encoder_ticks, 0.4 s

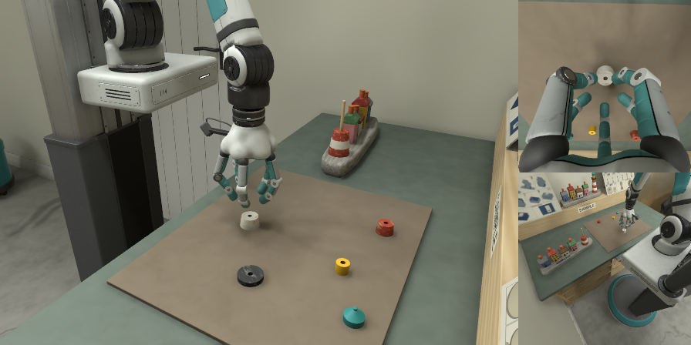R joints 24 27 125 0 28 -54, 444 -168 905, 0 0 -100, 86 51 0, 46, tips 0 -31 147, 30 -10 147, 18 26 147, -18 25 146, -30 -10 147. Torso joints 729. Base. Camera 742 -788 1292, -36 82 -44, 91 41 1
2317,2350,3473,2048,2369,1430,46,0,-31,147,30,-10,147,18,26,147,-18,25,146,-30,-10,147,729,0,0,2048

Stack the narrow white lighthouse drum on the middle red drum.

2315,2408,3464,2047,2319,1428,47,0,-31,147,30,-10,147,18,26,147,-19,26,147,-29,-10,147,729,0,0,2048
